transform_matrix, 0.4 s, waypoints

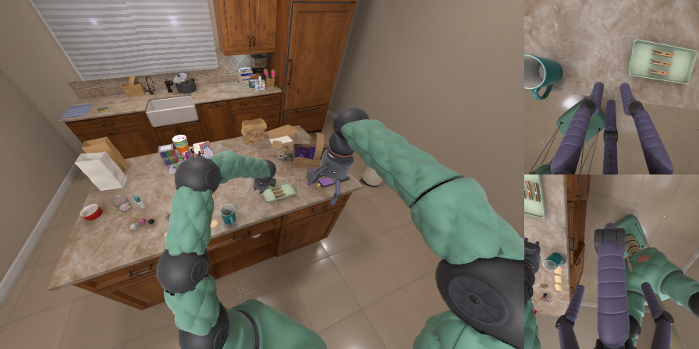R 495 2 452, 0 0 -100, 0 -100 0, 102. L 604 307 198, 27 28 -92, 96 -17 23, 28. Camera 50 36 904, 65 30 -70, 42 -91 0
right matrix: 1.000 0.000 -0.001 0.495 0.000 -1.000 -0.002 0.002 -0.001 0.002 -1.000 0.452; gripper: 0.102
left matrix: 0.089 0.958 0.274 0.604 0.944 -0.169 0.283 0.307 0.318 0.233 -0.919 0.198; gripper: 0.028

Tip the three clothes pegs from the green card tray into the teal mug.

right matrix: 1.000 0.000 -0.001 0.495 0.000 -1.000 -0.001 0.002 -0.001 0.001 -1.000 0.452
left matrix: 0.484 0.803 0.348 0.654 0.725 -0.591 0.354 0.285 0.490 0.081 -0.868 0.102; gripper: 0.022
